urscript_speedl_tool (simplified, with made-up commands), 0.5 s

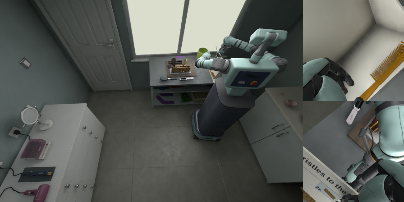R 803 986 1316, 48 87 -5, -87 49 9, 0, tips 13 32 104, 18 42 105, 4 44 104. L 740 1170 1339, 0 100 -1, -100 0 -2, 14, tips 15 -21 90, 14 -58 92, 5 -36 62. Base. Camera 1996, -3 82 57, 100 4 0

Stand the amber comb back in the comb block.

right: speedl(in_tool([0.000, -0.001, 0.000, 0.00, 0.00, 0.00]), a=5)
right: rq_move(255)
right: set_thumb([0.000, 0.000, 0.000])
right: set_index([0.000, 0.000, 0.000])
right: set_middle([0.000, 0.000, 0.000])
left: speedl(in_tool([0.001, -0.049, 0.061, 0.00, 0.00, -0.01]), a=5)
left: rq_move(212)
left: set_thumb([0.000, 0.000, 0.000])
left: set_index([0.000, 0.000, 0.000])
left: set_middle([0.000, 0.000, 0.000])
set_base([0.000, 0.000, 0.000])
